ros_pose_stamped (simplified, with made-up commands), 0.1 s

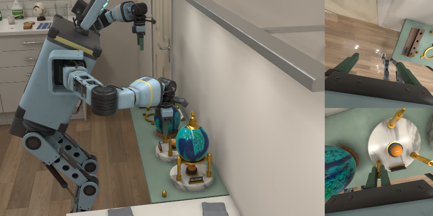R 450 -398 883, -1 0 -100, -1 -100 0, 11. L 435 319 1078, 0 0 -100, 0 -100 0, 110. Base. Camera 176 -1940 1694, 15 90 -41, 99 -17 -1
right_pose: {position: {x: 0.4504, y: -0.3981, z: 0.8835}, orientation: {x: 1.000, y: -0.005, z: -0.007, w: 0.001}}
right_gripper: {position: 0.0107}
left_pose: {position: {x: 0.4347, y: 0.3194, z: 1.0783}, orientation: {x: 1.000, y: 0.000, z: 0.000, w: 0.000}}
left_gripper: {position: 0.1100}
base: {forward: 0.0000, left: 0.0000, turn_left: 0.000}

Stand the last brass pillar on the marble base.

right_gripper: {position: 0.0257}
left_pose: {position: {x: 0.4347, y: 0.3191, z: 1.0785}, orientation: {x: 1.000, y: 0.000, z: 0.000, w: 0.000}}
base: {forward: -0.0001, left: -0.0001, turn_left: 0.000}
